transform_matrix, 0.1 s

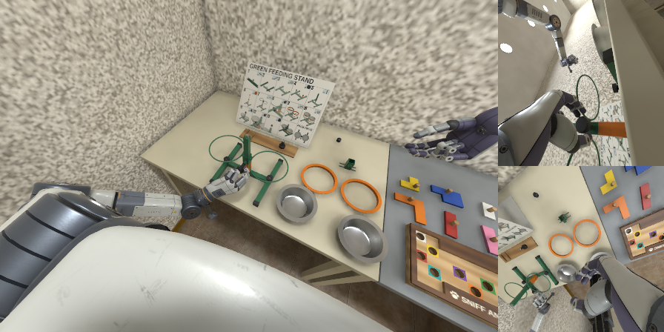R 560 -224 1186, -32 88 -34, 12 -32 -94, 32, tips 15 23 124, 24 70 126, 7 70 125, -10 40 66, -21 39 60. L 447 216 947, 100 -5 0, 4 87 -48, 38, tips 15 -20 124, 24 -73 126, 6 -74 125, -10 -40 66, -22 -39 59. Base. Head 24 54. Camera 117 30 1493, 54 24 -81, 41 -91 0
right matrix: 0.939 0.117 -0.324 0.560 0.344 -0.324 0.881 -0.224 -0.002 -0.939 -0.345 1.186; gripper: 0.032; thumb: 0.015 0.023 0.124; index: 0.024 0.070 0.126; middle: 0.007 0.070 0.125; ring: -0.010 0.040 0.066; little: -0.021 0.039 0.060
left matrix: -0.028 0.045 0.999 0.447 -0.482 0.874 -0.052 0.216 -0.876 -0.483 -0.003 0.947; gripper: 0.038; thumb: 0.015 -0.020 0.124; index: 0.024 -0.073 0.126; middle: 0.006 -0.074 0.125; ring: -0.010 -0.040 0.066; little: -0.022 -0.039 0.059
base: 0.000 0.000 0.000
head: 0.423 0.938

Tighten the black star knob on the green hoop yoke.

right matrix: 0.939 0.117 -0.324 0.560 0.344 -0.324 0.881 -0.224 -0.002 -0.939 -0.344 1.186; index: 0.024 0.071 0.126
left matrix: -0.035 0.027 0.999 0.447 -0.803 0.594 -0.044 0.217 -0.595 -0.804 0.001 0.948; gripper: 0.028; thumb: 0.015 -0.025 0.124; index: 0.024 -0.068 0.126; middle: 0.006 -0.069 0.125; little: -0.021 -0.040 0.058
